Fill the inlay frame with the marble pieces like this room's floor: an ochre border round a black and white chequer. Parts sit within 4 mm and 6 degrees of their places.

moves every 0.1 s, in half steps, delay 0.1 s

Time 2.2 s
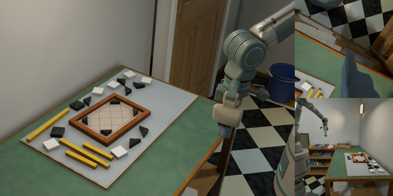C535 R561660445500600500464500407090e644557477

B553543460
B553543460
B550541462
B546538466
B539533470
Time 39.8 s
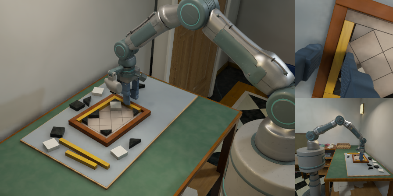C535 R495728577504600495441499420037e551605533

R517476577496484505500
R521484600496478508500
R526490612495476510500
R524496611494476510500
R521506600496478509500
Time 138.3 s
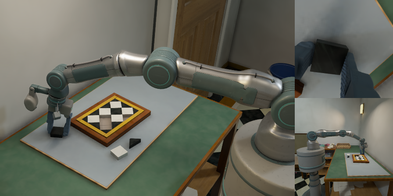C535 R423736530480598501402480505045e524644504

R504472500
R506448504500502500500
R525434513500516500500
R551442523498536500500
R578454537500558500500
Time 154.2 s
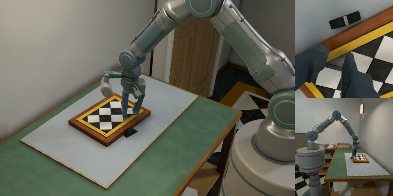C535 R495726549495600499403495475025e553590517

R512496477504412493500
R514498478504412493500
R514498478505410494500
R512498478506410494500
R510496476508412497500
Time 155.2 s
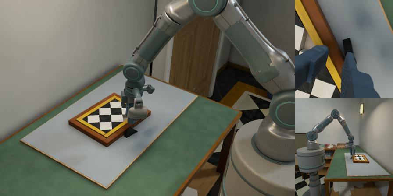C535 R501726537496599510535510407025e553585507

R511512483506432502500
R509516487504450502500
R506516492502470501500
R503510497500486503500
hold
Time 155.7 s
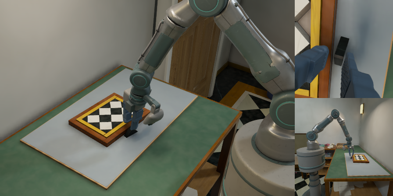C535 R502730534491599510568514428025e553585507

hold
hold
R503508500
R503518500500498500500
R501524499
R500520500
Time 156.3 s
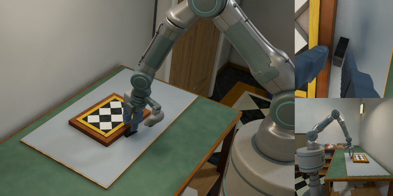C535 R502732534490599510569514429025e552586508

R500514500
R501508501500500500500
hold
hold
R500496500500500500484
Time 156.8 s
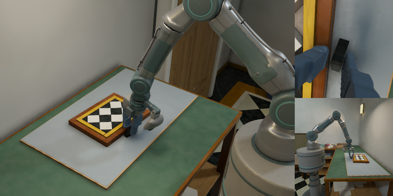C535 R502736534491599510569514429025e549589509

hold
R503498500
hold
hold
hold
R506494497
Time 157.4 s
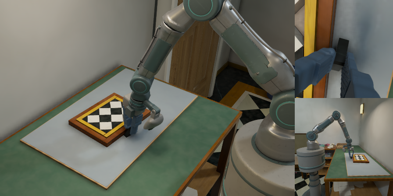C535 R502735534491599510569514429015e550589509

R510486493499502499500
R511480491494510494500
R511482491487518487500
R511484491477530481500
R513484488469540478500
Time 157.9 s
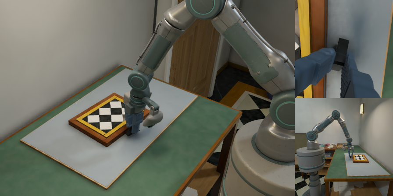C535 R504732532499600501560502420015e551588509

R515486486463544480500
R515488488461544483500
R513492489461544484500
R513494490460544487500
R511498491456544492500
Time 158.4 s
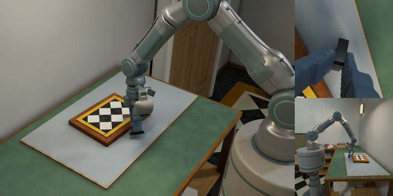C535 R506730529509595469527468409015e550593518

R510500494456544495500
R509504495458544497500
R506504495458544500500
R504504496462540504500
R504504498468534506500
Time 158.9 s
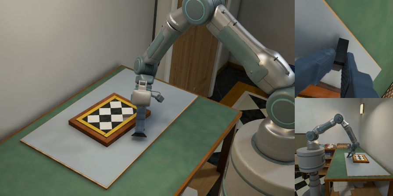C535 R508731528492576435492435425015e553603533

R502504498477524505500
R502502498486516503500
R501498498494508501500
hold
hold
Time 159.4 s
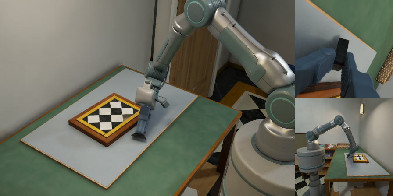C535 R508731528478565427483424438015e556608541

hold
hold
hold
R501500496
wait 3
R502502499500500500509
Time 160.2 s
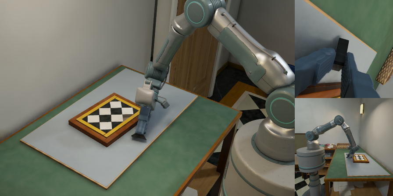C535 R508732528478565427483424438015e556608541

R502508499
R500508500
R499504498500500500510
R501498498500500500504
hold
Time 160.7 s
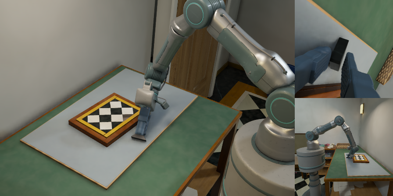C535 R508733527478564427483424438023e556610541

R504502505
R505498509
R506490513
R506490515
R505494511
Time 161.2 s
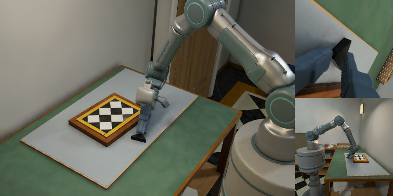C535 R508732530478565427483424438020e556610542

hold
hold
hold
R501492498506500498504
R501488496513500496517
R500486492527500492500
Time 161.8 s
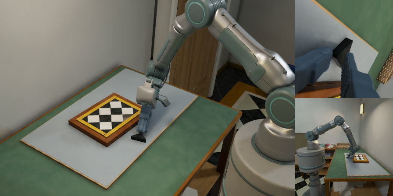C535 R509731531479567428482425436020e557607541

R499488488539500489500
R496488485546500487500
R497490482548500486500
R497494482546500487500
R498496484544500487500
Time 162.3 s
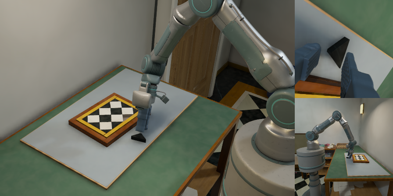C535 R508730528486587453476451416037e557593527

R498496484540502488500
R496498487537502489500
R499502490527500492500
R500506494515500495500
R501504498506500498500
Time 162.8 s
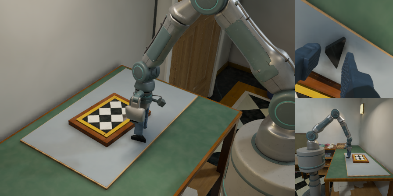C535 R507730524496599485472484405037e554585511

hold
hold
hold
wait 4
R502512499502500501500
R504526499
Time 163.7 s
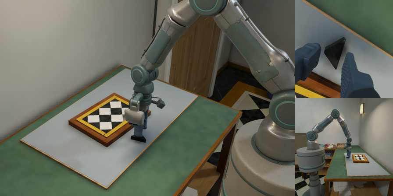C535 R507731524496599487472487405037e553586510

R504530499
R502522501
R503512503
R502506501
hold
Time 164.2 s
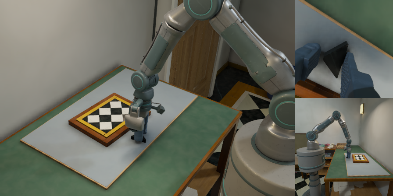C535 R508737524496599488472488405037e550589512

hold
R502498499500500500484
hold
hold
hold
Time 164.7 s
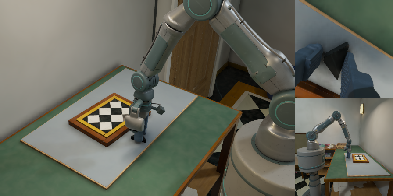C535 R508737524496599488472488405029e550590512

hold
hold
hold
R502496499500500500504
hold
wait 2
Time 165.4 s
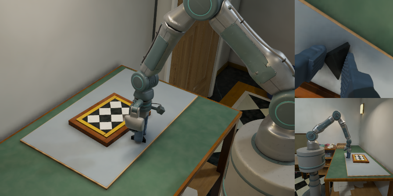C535 R508737524496599488472488405028e550590512

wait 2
R502474499
R501450502500498500500
R496438516500480500500
R491444534498460501500
R481458556498434500500
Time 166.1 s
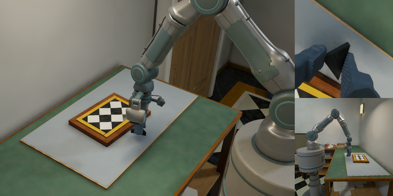C535 R507727528497599488485487402028e555584511

R474472573500416500500
R473486578502406498500
R474494577502406498500
R476504570500414500500
R479512559500426500500
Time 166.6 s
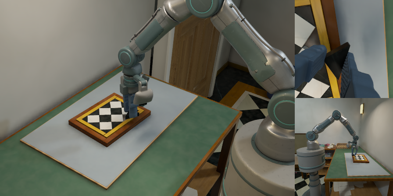C535 R500723545507599489554487417028e553590517

R486522542502446501500
R492528526503466500500
R496520511
R500506503501496502500
hold
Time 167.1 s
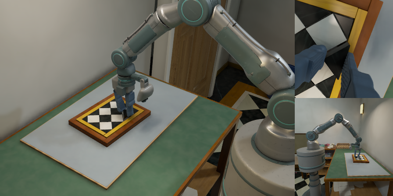C535 R497729554510599492579487440028e548599522

hold
R500504497
R500510497500500500509
R502514496
R503512498
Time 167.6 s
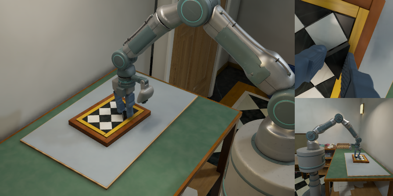C535 R497730553510599492579487440028e548599522

R503508498
R502504499500500500510
hold
hold
hold
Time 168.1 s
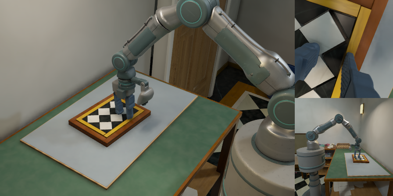C535 R497732553510599492579488440039e547600523

hold
R503500500499500498493
hold
hold
R502498499
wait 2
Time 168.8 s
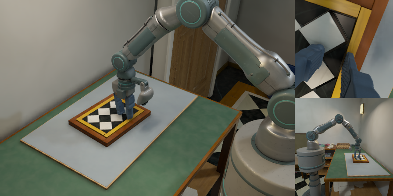C535 R497732553510599492579487440032e547601523

R503498498498500497500
R503496498495500494500
R504496499495500494500
R506498498
R508500497
R508500497
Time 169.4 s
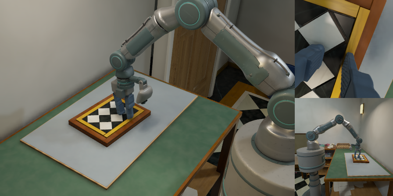C535 R498732553514598489579483441032e547602523

hold
hold
hold
R503492498
R495484504501500502500
R460482527507500510500
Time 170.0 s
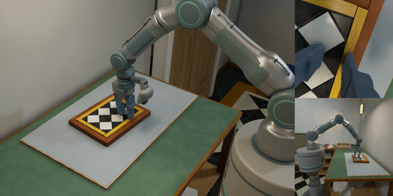C535 R498731553514598489579483441032e547601523

R426484551513500518500
R418490554514500519500
R437492542512500516500
R467496522507500510500
R489496508
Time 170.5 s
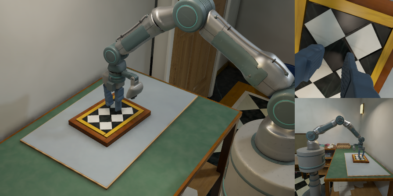C535 R483729563502600498580497440032e545605524

hold
hold
R473498490
R442498483500500503500
R419502476
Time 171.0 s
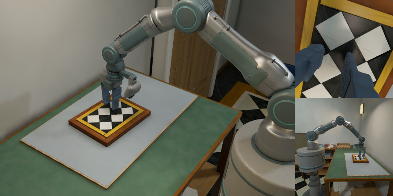C535 R480729564500600499580499440032e544607524

R416502478
R431502482
R456504488
R481508494
R496512498
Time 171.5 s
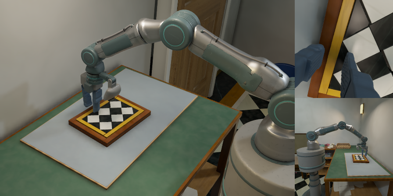C535 R461730559500600499580499440032e536620521

R502512499
R503506500
R503500500
R506500501
R508500501
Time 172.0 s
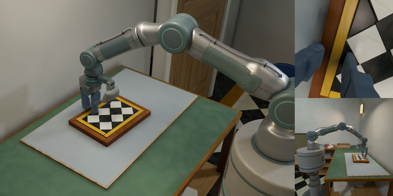C535 R461732559499600499580500440032e535622521

R508500501
hold
hold
R506484498
R506468498
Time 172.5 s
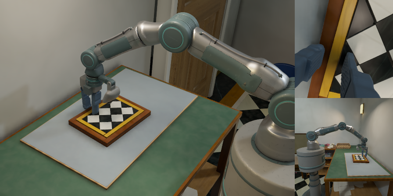C535 R461732559499600499580500440032e535621521

R506454498
R507450500500500500540
R513434498502500499540
R522418496502500499540
R533408490500500500540
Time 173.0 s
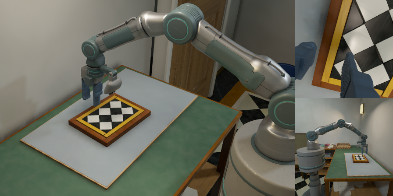C535 R463719558500600500580500440055e538613520

R543408490499500498521
R547416490
R547428490
R537450490
R525468494
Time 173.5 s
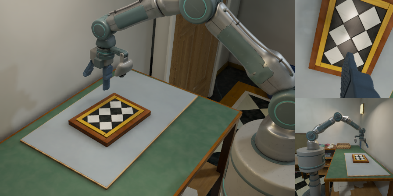C535 R474699556500600500580500440090e548594516

R512486496
hold
hold
hold
hold
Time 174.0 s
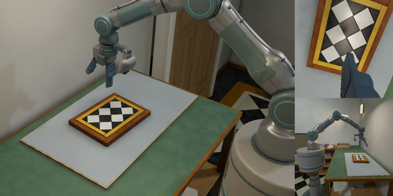C535 R476696555500600499580499440090e551590515

hold
hold
hold
hold
hold
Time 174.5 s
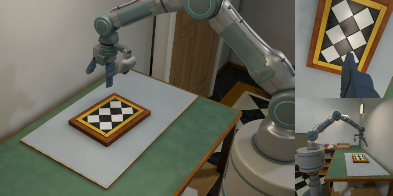C535 R476696555500600499580499440090e551591515

done
